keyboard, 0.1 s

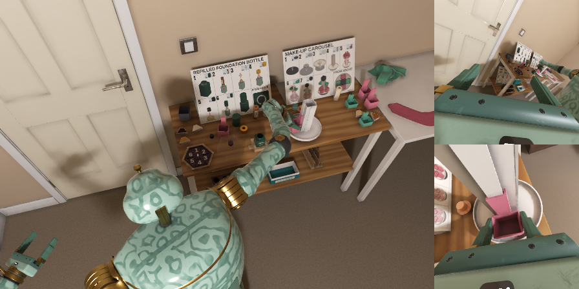R 349 1260 1051, 69 71 12, 19 -1 -98, 56. L -676 1075 394, 35 7 93, 90 -31 -31, 110. Base. Camera 1338, -4 80 59, 100 5 0

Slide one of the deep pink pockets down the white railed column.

R> f1 x10
